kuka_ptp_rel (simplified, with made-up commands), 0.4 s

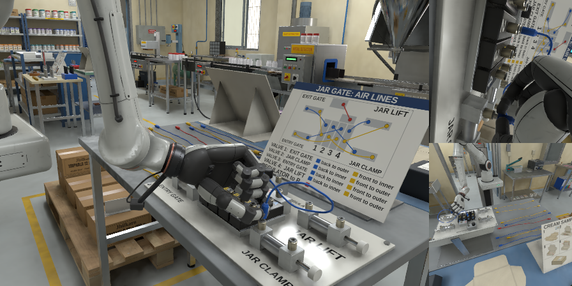R joints 57 42 129 -6 -71 -50, 452 -483 71, 25 -86 -44, 96 29 -1, 0, tips 19 52 154, 26 78 157, 9 64 89, -14 61 79, -32 59 72. Torso joints 582. Base. Camera -2 -849 390, 63 72 -29, 76 -65 2

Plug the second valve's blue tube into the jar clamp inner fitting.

PTP_REL {A1 -0.12, A2 -0.82, A3 0.35, A4 -0.12, A5 -0.04, A6 0.09}
SET_thumb({thumb_x -6.8, thumb_y -22.3, thumb_z 10.9})
SET_index({index_x -4.6, index_y 22.3, index_z 14.4})
